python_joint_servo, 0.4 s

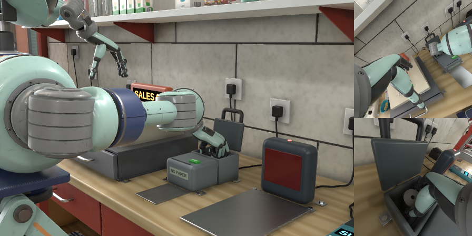R joints 85 -12 -98 40 -127 86 -56, 705 41 54, 22 13 -97, 47 -88 -1, 35, tips 14 12 124, 14 80 125, 6 45 63, -10 43 55. L joints -5 129 36 128 105 -63 59, 428 242 346, 0 0 -100, -100 0 0, 96, tips 15 12 123, 21 -106 124, 4 -106 125, -13 -107 122. Torso joints 393. Camera -199 -801 448, 64 74 -20, 75 -66 0
right.servo_j([1.488, -0.209, -1.714, 0.702, -2.216, 1.508, -0.983])
right.gripper.move(0.035)
right.move_thumb(0.014, 0.012, 0.124)
right.move_index(0.014, 0.080, 0.125)
right.move_middle(0.006, 0.045, 0.063)
right.move_ring(-0.010, 0.043, 0.055)
left.servo_j([-0.092, 2.247, 0.624, 2.228, 1.827, -1.100, 1.034])
left.gripper.move(0.096)
left.move_thumb(0.015, 0.012, 0.123)
left.move_index(0.021, -0.106, 0.124)
left.move_middle(0.004, -0.106, 0.125)
left.move_ring(-0.013, -0.107, 0.122)
torso.move(0.393)

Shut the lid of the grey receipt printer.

right.gripper.move(0.039)
right.move_thumb(0.014, 0.010, 0.124)
right.move_index(0.014, 0.083, 0.125)
right.move_middle(0.006, 0.044, 0.069)
right.move_ring(-0.010, 0.042, 0.060)
